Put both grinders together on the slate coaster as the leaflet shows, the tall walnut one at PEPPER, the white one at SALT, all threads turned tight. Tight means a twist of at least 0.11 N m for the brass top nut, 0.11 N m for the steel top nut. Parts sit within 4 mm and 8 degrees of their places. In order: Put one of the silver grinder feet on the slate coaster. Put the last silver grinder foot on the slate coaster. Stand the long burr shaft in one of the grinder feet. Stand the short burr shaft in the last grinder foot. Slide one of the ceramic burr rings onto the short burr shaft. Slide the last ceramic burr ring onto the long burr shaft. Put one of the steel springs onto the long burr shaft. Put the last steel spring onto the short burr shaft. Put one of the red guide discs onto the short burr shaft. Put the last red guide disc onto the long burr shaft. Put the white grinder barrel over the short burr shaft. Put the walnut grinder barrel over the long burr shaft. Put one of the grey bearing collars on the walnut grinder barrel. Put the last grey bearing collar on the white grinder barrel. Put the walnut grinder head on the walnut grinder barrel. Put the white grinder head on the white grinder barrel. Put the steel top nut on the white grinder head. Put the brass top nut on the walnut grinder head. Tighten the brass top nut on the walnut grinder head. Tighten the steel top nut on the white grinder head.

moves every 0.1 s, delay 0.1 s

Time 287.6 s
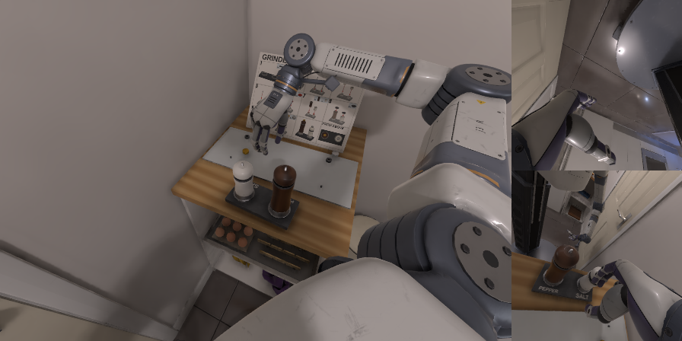C547 R510593366500600500427500432042t515518625i524574626m506575626r490540566l478539559e590548341 L445709216557521421548413512096t515512623i521394624m504394625r487393622l472396602e400623199 E463547

R546514526500514499500t501507499i499496500m500496499r500500499l501500499
R546518526500514499500t500502500i499500500m500499500r500500501l501500500
R545520526500513499500
R544521526500513500500i500502500r500500501
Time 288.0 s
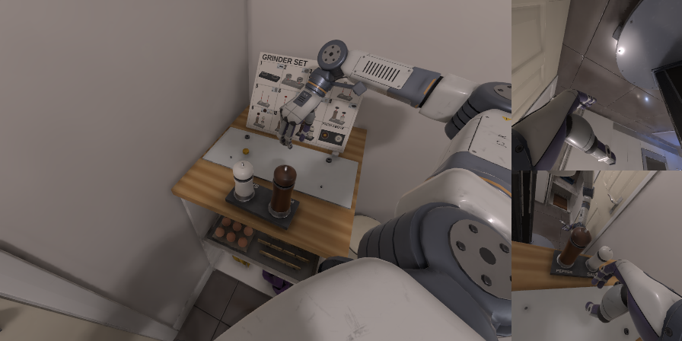C547 R528599377500600500415500448036t515521624i523572626m506572625r490540566l479539559e599552333 L445709216557521421548413512096t515512623i521394624m504394625r487393622l472396602e400623199 E463547

R543520525501513500500m500501500
R544521525501513500500
R543523524500513499500
R542525524500513499500
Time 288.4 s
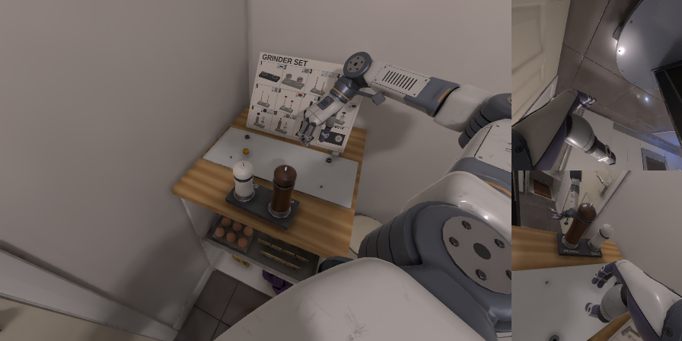C547 R546607387500600500407500464038t515520625i523573626m506573626r490540566l479539559e604554328 L445709216557521421548413512096t515512623i521394624m504394625r487393622l472396602e400623199 E463547

R541527524500513499500
R541528523501512500500
R539527522501511500500
R533523519501510499500
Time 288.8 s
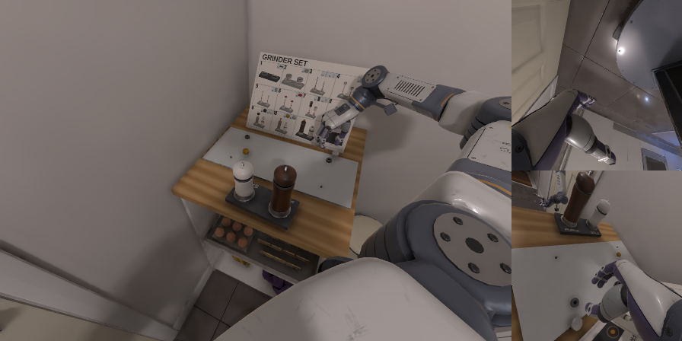C547 R563618397500600500402500481038t515520625i523573626m506573625r490540566l479539559e604555328 L445709216557521421548413512096t515512623i521394624m504394625r487393622l472396602e401623199 E463547

R524517515501508499500
R514509508
hold
R500500500500500500500
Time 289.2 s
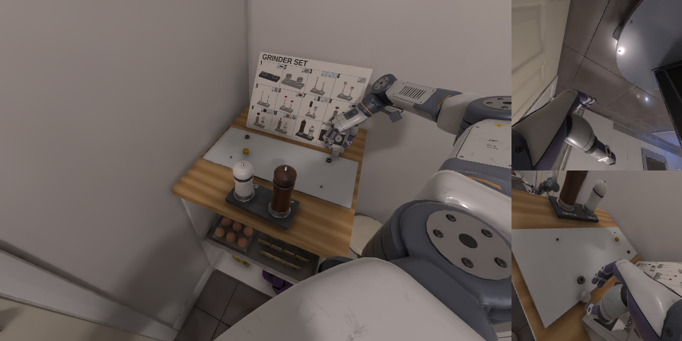C547 R572624402500600500400500490038t515520625i523573626m506573625r490540566l479539559e602555330 L445709216557521421548413512096t515512623i521394624m504394625r487393622l472396602e400623199 E463547

hold
hold
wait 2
R500509499
R500518499
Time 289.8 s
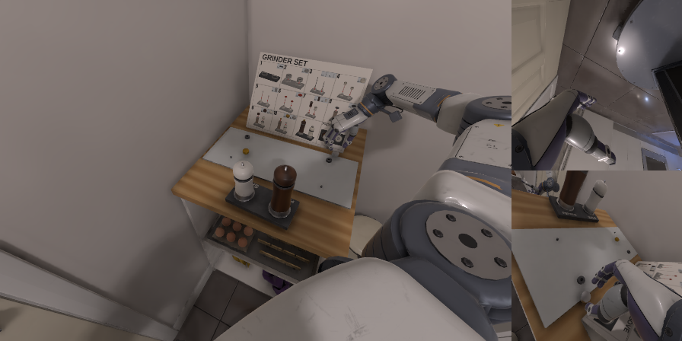C547 R572624402500600500400500490038t515520625i523573626m506573625r490540566l479539559e602556331 L445709216557521421548413512096t515512623i521394624m504394625r487393622l472396602e400623199 E463547

R501522500
R500519501
R500512500
hold
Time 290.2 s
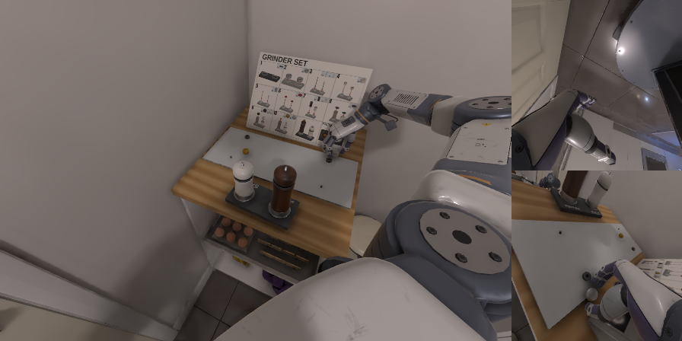C547 R572633402500600500400500490038t515520625i523573626m506573625r490540566l479539559e600557332 L445709216557521421548413512096t515512623i521394624m504394625r487393622l472396602e400623199 E463547

hold
hold
hold
Rt500506500i500495500m500495500
hold
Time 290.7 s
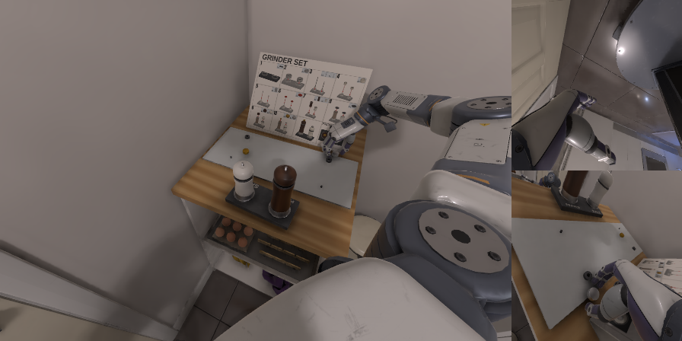C547 R572633402500600500400500490038t515521625i523573626m506573625r490540566l479539559e600557333 L445709216557521421548413512096t515512623i521394624m504394625r487393622l472396602e400623199 E463547

Rt500506500i500494500m500495500
Rt500505500i500494500m500494500
Rt500505500i500494500m500494500
Rt500505500i500494500m500494500
